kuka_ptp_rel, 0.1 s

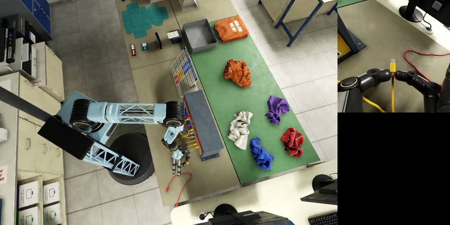R joints 63 83 -4 108 35 -52 92, 171 -604 55, -22 -68 -70, -98 15 16, 6, tips 0 -17 158, 30 124 157, 0 12 161, -30 126 155. Torso joints 852. Camera -26 -639 1659, 30 22 -93, 48 -88 -5

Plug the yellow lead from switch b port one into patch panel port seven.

PTP_REL {A1 0.27, A2 -0.95, A3 -0.26, A4 1.94, A5 -3.31, A6 -1.21, A7 0.69}
GRIP(0.0)
